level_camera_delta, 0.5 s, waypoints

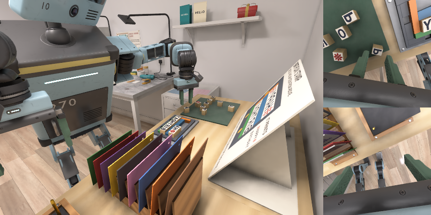R -278 205 259, 0 100 0, -74 0 -67, 110. L 102 301 719, -1 100 0, -95 -1 -32, 35. Base. Camera 366, -3 41 91, 100 7 0

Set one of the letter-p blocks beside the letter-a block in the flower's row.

R500500500 L500529500500501500500 B500500500
